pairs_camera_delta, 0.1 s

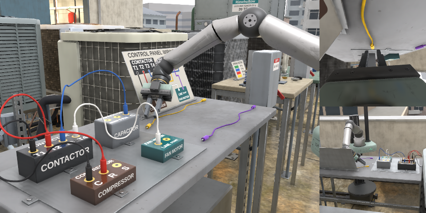R -30 27 1042, -22 83 -51, 96 8 -28, 23. Base. Camera 328, 1 -97 -25

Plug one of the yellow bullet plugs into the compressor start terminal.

position x=-5 y=+25 z=-7 rotation rx=-0.3 ry=-1.1 rz=-0.2 | base forward=+0 left=+0 turn_left=+0.0
